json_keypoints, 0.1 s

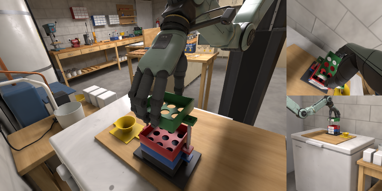R 786 -222 199, 0 0 -100, 99 -14 0, 99, tips 20 -1 148, 27 117 151, 5 117 150, -16 117 146. Camera 1037 -111 373, -72 -51 -46, -53 84 -10
{"arm": {"points": [786.7, -222.8, 318.8, 727.5, -214.3, 198.9, 845.4, -230.7, 198.7], "thumb": [19.5, -1.1, 148.4], "index": [27.1, 117.2, 150.6], "middle": [4.9, 117.0, 149.9], "ring": [-16.5, 116.7, 145.6]}}

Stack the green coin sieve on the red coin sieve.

{"arm": {"points": [785.0, -221.9, 310.6, 733.6, -215.2, 190.5, 836.9, -229.6, 190.8], "thumb": [19.1, 20.9, 148.9], "index": [27.1, 105.5, 152.5], "middle": [4.9, 112.4, 150.0], "ring": [-16.4, 113.4, 145.7]}}
